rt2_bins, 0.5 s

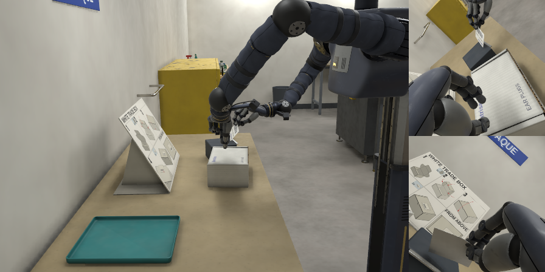R 418 -331 146, 77 4 -64, 62 20 76, 0, tips 16 39 124, 24 51 126, 6 50 125, -10 41 57, -21 40 52. L 515 8 159, -2 -20 -98, 9 97 -20, 19, tips 15 -30 125, 24 -64 125, 6 -64 126, -10 -40 66, -21 -39 59. Base. Camera 678 1260 508, -7 -97 -25, -100 8 -3

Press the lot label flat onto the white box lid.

0 128 127 131 130 128 128 255 128 128 128 128 128 128 128 128 128 128 130 127 128 129 127 128 128 128 128 128 128 204 128 128 128 128 128 128 128 128 128 128 128 128 128 128 128 128 128 128
